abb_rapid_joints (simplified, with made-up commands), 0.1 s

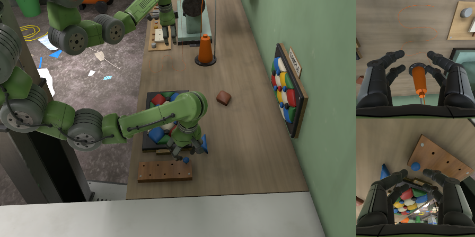R joints -15 5 35 65 137 144 -77, 481 -30 853, -16 18 -97, -77 -64 0, 30, tips 18 -23 147, 18 23 147, -18 23 146, -18 -23 146. L joints 58 -12 76 44 134 128 -4, 328 586 929, 6 8 -99, -17 98 7, 46, tips 18 31 146, 18 -31 147, -18 -31 146, -18 31 146. Torso joints 739. Base. Camera 643 -774 1704, -17 72 -68, 98 17 -6
T_ROB_R: MoveAbsJ [-15.3,5.3,34.6,65.4,136.7,144.0,-77.4], v10, fine, tool0;
T_ROB_R: g_MoveTo 30.5;
T_ROB_R: Set_thumb [18.5,-23.4,146.7];
T_ROB_R: Set_index [18.4,23.1,146.5];
T_ROB_R: Set_middle [-18.4,23.5,146.4];
T_ROB_R: Set_ring [-18.4,-23.3,146.4];
T_ROB_L: MoveAbsJ [57.7,-12.0,76.1,44.1,134.3,128.3,-3.6], v10, fine, tool0;
T_ROB_L: g_MoveTo 46.4;
T_ROB_L: Set_thumb [18.4,31.2,146.3];
T_ROB_L: Set_index [18.4,-31.2,146.7];
T_ROB_L: Set_middle [-18.4,-31.1,146.5];
T_ROB_L: Set_ring [-18.4,31.1,146.5];
Set_torso [738.6];
Set_base [0.0,0.0,0.0];

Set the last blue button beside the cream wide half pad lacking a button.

T_ROB_R: MoveAbsJ [-15.4,5.8,32.2,65.8,139.0,140.8,-75.3], v100, fine, tool0;
T_ROB_R: g_MoveTo 30.8;
T_ROB_R: Set_thumb [18.5,-23.3,147.1];
T_ROB_R: Set_middle [-18.4,23.3,146.4];
T_ROB_R: Set_ring [-18.4,-23.3,146.3];
T_ROB_L: g_MoveTo 46.3;
T_ROB_L: Set_thumb [18.4,30.8,146.3];
T_ROB_L: Set_index [18.4,-31.0,146.7];
T_ROB_L: Set_middle [-18.4,-30.4,146.1];
T_ROB_L: Set_ring [-18.4,30.6,146.2];
Set_base [-0.1,0.0,0.0];
